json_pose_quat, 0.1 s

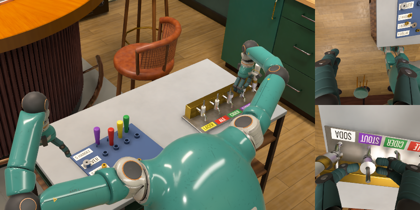R 517 -614 87, 0 0 -100, -32 95 0, 34, tips 0 -26 129, 12 25 131, -12 25 131. L 276 421 307, -1 -1 -100, 0 -100 1, 126, tips 0 75 145, 12 -74 147, -12 -74 147. Base. Camera -745 634 1335, 67 -41 -62, -50 -87 4
{"right": {"position": [0.517, -0.614, 0.087], "rotation": [0.001, 0.165, -0.986, 0.002], "gripper": 0.034, "thumb": [0.000, -0.026, 0.129], "index": [0.012, 0.025, 0.131], "middle": [-0.012, 0.025, 0.131]}, "left": {"position": [0.276, 0.421, 0.307], "rotation": [0.004, 1.000, 0.001, -0.003], "gripper": 0.126, "thumb": [0.000, 0.075, 0.145], "index": [0.012, -0.074, 0.147], "middle": [-0.012, -0.074, 0.147]}, "base": [0.000, 0.000, 0.000]}

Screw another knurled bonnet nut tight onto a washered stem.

{"right": {"rotation": [0.001, 0.386, -0.922, 0.002], "gripper": 0.025, "thumb": [0.000, -0.021, 0.129], "index": [0.012, 0.020, 0.131], "middle": [-0.012, 0.020, 0.131]}}
